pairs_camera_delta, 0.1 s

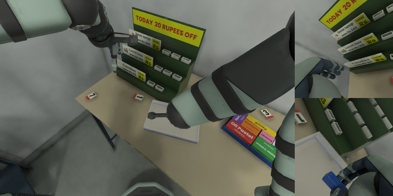R 106 73 552, 0 62 79, 28 -76 59, 9, tips 12 28 104, 19 49 105, 5 49 105, -8 34 49. L -107 -131 469, 0 62 79, 4 79 -62, 81, tips 13 10 103, 18 -89 104, 3 -89 105, -11 -90 102. Base. Camera 567, 0 -62 -79

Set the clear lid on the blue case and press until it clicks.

R: position x=+0 y=-20 z=-27 rotation rx=-0.1 ry=-0.1 rz=+0.0 grip=-9 thumb thumb_x=+2 thumb_y=+20 thumb_z=-8 index index_x=-1 index_y=-10 index_z=-4 middle middle_x=+0 middle_y=-9 middle_z=-5 ring ring_x=-1 ring_y=+1 ring_z=-1 | L: position x=+0 y=+0 z=+0 | base forward=+0 left=+0 turn_left=+0.0
